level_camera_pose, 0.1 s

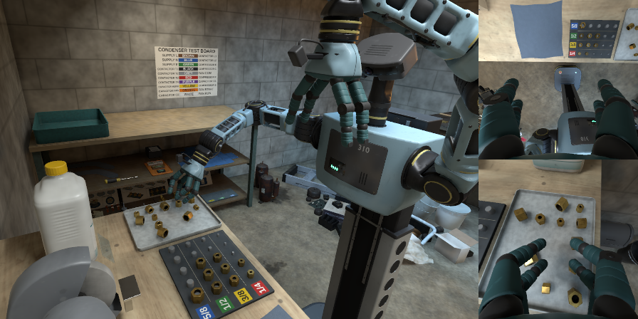R -189 509 878, -47 78 -42, -65 1 76, 34, tips 19 -25 131, 19 25 131, -19 25 131, -19 -25 131. L 152 128 478, 0 100 0, -52 0 86, 112, tips 19 66 131, 19 -66 131, -19 -66 131, -19 66 131. Base. Camera 581, 2 38 92, 100 -5 0
R453627469453578458435501576034t500500500i500500500m500500500r500500500 L538532370500600500448500586112t500500500i500500500m500500500r500500500 B500500500

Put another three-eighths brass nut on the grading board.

R449631477450577460438500579034i500499500
